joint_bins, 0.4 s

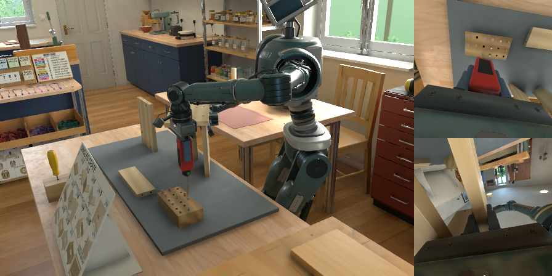R joints 26 36 -54 103 -48 40 91, 377 32 191, 0 100 0, -100 0 1, 18. L joints 112 72 -117 101 -84 83 52, 433 399 230, 0 0 -100, 42 -91 0, 42. Torso joints 441. Base. Camera 311 1535 737, 4 -93 -37, -100 -2 -5

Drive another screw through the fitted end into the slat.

128 128 128 128 128 128 128 0 131 128 130 128 129 132 128 74 128 128 128 128
